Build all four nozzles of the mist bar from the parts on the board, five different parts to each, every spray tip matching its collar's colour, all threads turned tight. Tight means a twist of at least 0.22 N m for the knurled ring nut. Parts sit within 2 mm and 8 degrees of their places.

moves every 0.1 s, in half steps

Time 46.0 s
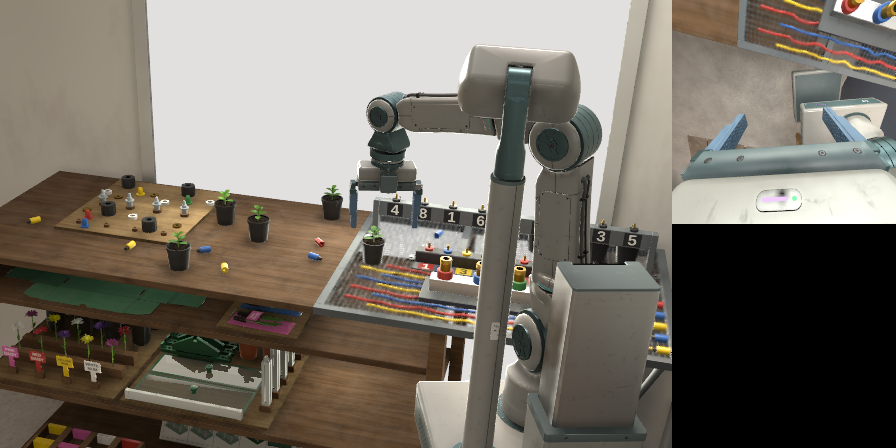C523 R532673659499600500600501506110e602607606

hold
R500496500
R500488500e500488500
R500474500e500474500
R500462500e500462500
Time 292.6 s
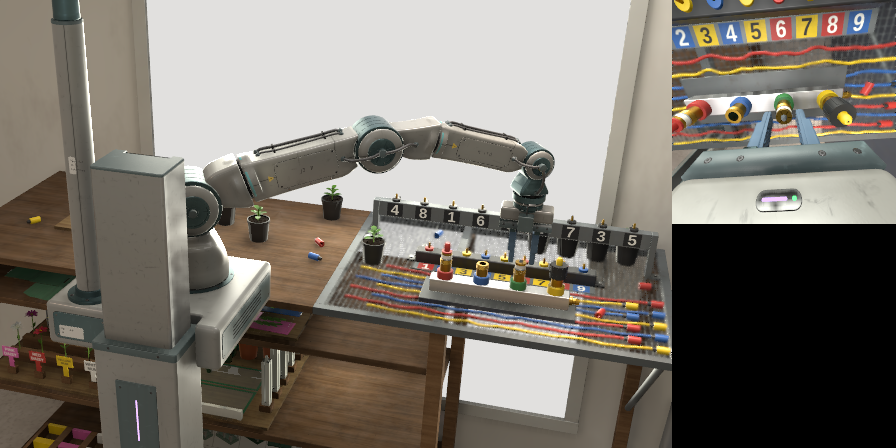C523 R612706697500600500597500476034e527637677

R469448520
R438452539
R415468555
R404486560500498500493
R402498561
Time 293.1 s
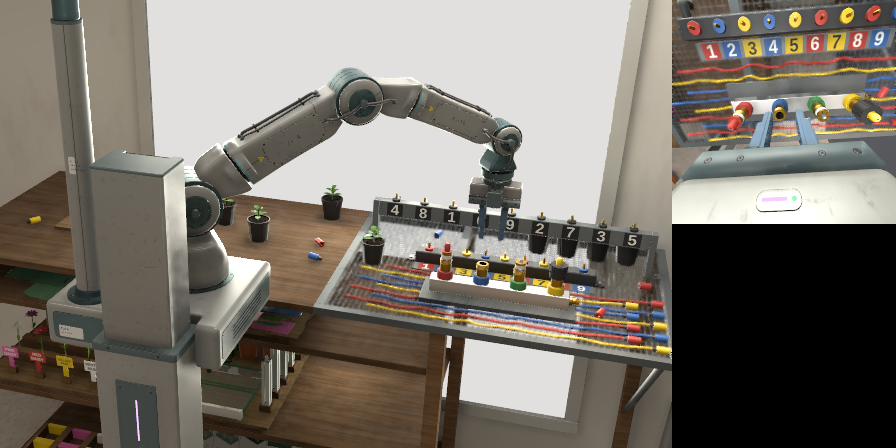C523 R593698709501600500597499477027e516614681

R402498561
R404498562
R404500560
R404500560
R404500562e452462518
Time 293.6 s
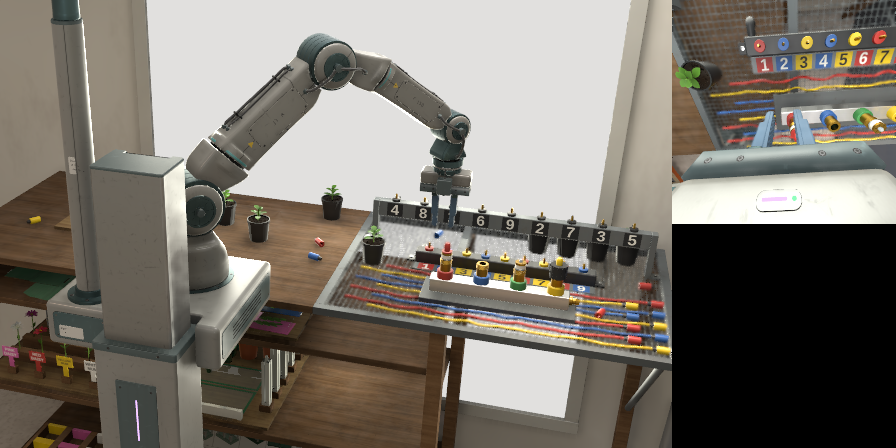C523 R568698725501600500597499477027e501598688

R404498562
R404500560
R404500560
R404500562
R404498562
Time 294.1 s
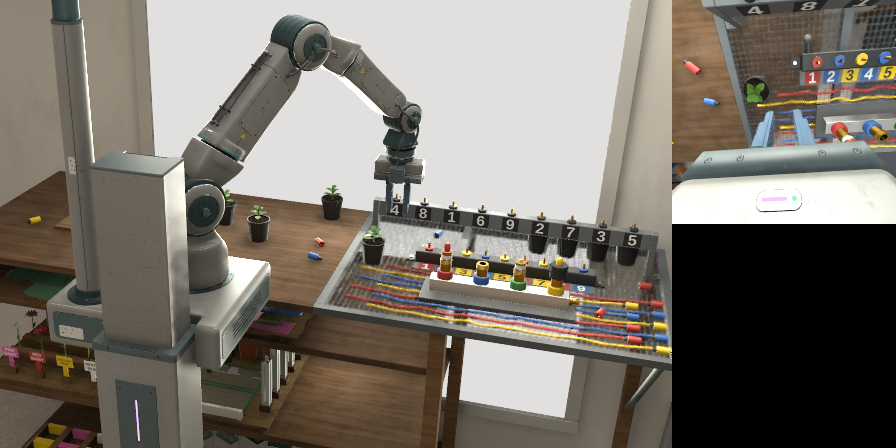C523 R542698741500600500597500476027e489591693

R404498562
R404498560
R404500560
R404500562
R404500562
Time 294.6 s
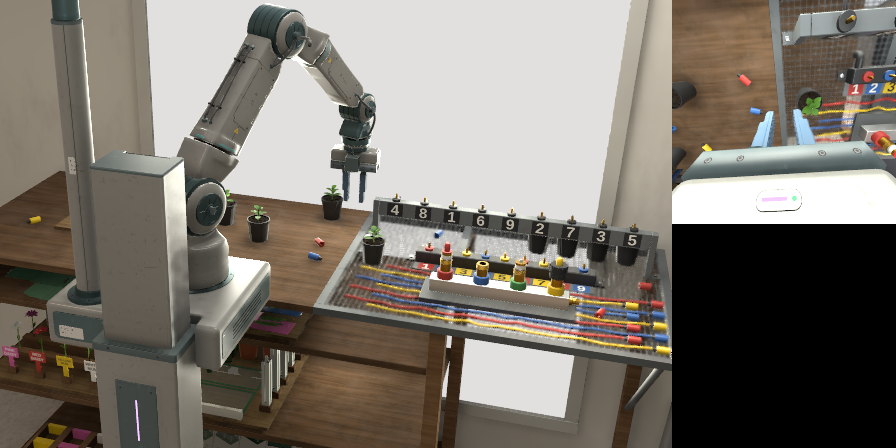C523 R519698755500600500597500477027e477587700

R404500560
R404500560
R404500560
R404500562
R404500562
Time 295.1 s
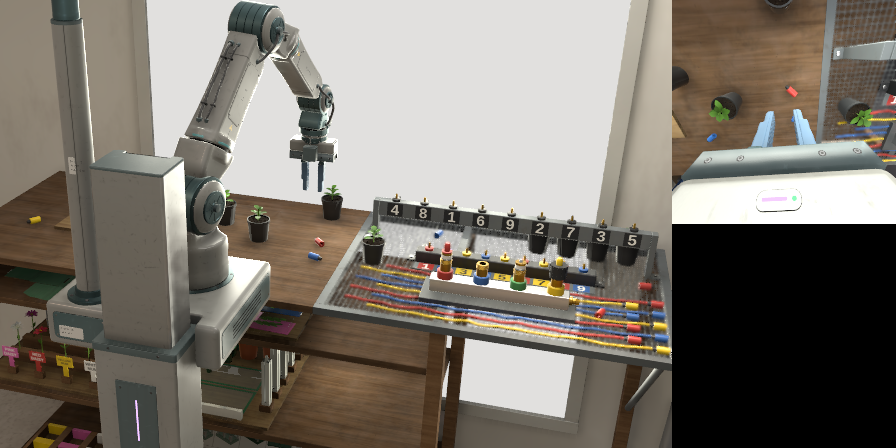C523 R492698772500600500597500476027e466587708

R404500562
R404500562
R404500560
R404500560503500499500
R404500562
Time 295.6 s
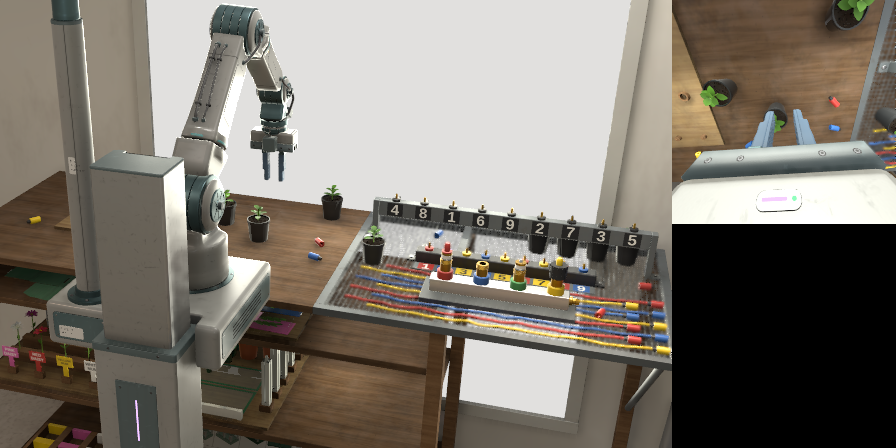C523 R466698788500600500597500476027e455590716

R404500562
R404500562
R404502560
R404502560
R404500560
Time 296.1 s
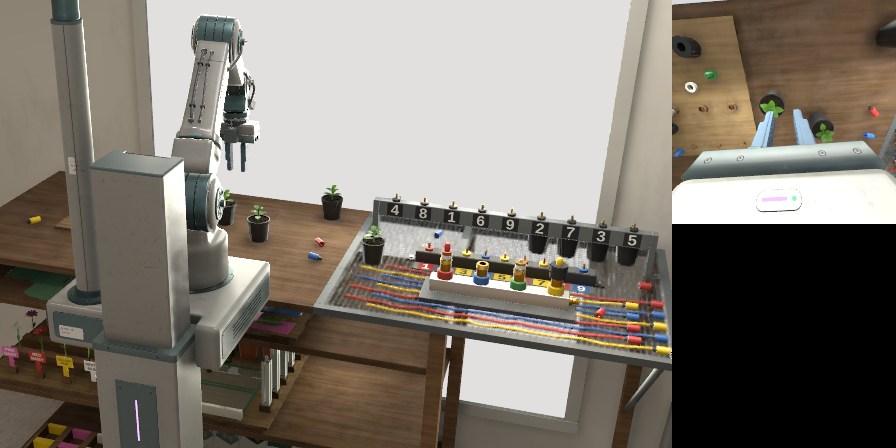C523 R441698804500600500597500476027e443597726

R406500563
R406506561
R406516561
R407528559
R413544555
